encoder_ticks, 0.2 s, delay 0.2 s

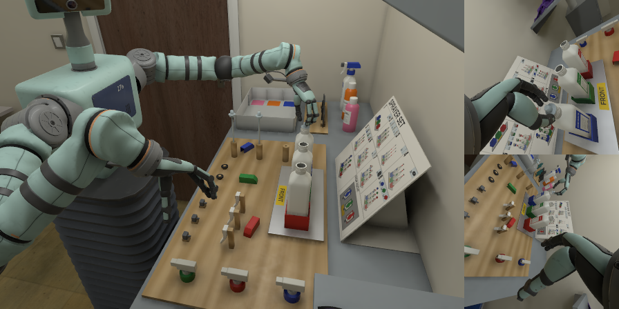R joints 27 70 6 122 112 -100 10, 430 -322 270, 28 -20 -94, 57 82 -1, 81, tips 13 -10 103, 20 89 104, 6 90 105. L joints 71 46 -41 74 103 -81 13, 619 160 235, 4 -4 -100, -71 70 -6, 25, tips 13 -20 104, 20 -58 105, 5 -59 105. Torso joints 318. Base. Camera 635 -724 647, -24 82 -52, 97 24 -5
2356,2846,2113,3438,3327,909,2166,81,13,-10,103,20,89,104,6,90,105,2855,2573,1576,2885,3220,1129,2197,25,13,-20,104,20,-58,105,5,-59,105,318,0,0,2048

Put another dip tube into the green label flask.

2356,2846,2113,3439,3327,909,2166,81,13,-10,103,20,89,104,6,90,105,2804,2735,1608,3093,3307,1081,2291,25,12,-20,104,20,-58,105,6,-59,105,318,0,0,2048
